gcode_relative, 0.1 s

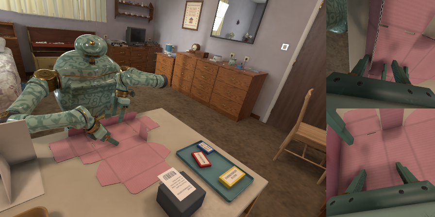R 599 -74 18, 0 66 -75, 100 1 0, 80. L 516 -5 70, 9 -24 -97, 100 2 9, 61. Base. Camera 1230 -380 550, -64 63 -45, 65 75 13

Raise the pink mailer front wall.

T1 G91 G1 X0.0 Y0.0 Z0.0 A0.0 B0.0 C0.0 S80.0
T2 G91 G1 X4.4 Y0.0 Z-3.8 A-0.1 B-0.2 C0.0 S59.8
